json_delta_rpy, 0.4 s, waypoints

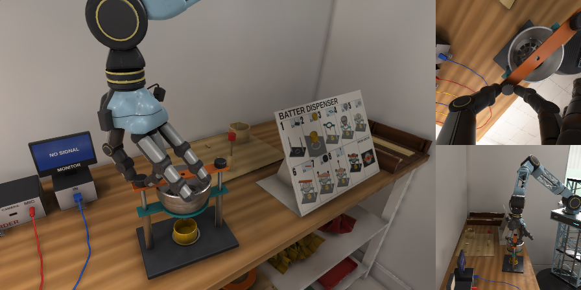R 759 64 222, -1 0 -100, -100 4 1, 24, tips 0 -26 176, 30 124 157, 0 21 178, -30 124 157. Camera 465 406 520, 32 -82 -47, -93 -37 2

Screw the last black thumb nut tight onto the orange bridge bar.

{"arm": {"position": {"x": -0.1, "y": 1.5, "z": -0.6}, "rotation": {"roll": 0.0, "pitch": -0.1, "yaw": -40.4}, "grip": 0.04, "thumb": {"thumb_x": 0.0, "thumb_y": 14.9, "thumb_z": -5.4}, "index": {"index_x": 0.0, "index_y": -12.9, "index_z": 10.0}, "middle": {"middle_x": 0.0, "middle_y": -19.4, "middle_z": -8.3}, "ring": {"ring_x": 0.0, "ring_y": -12.2, "ring_z": 9.5}}}
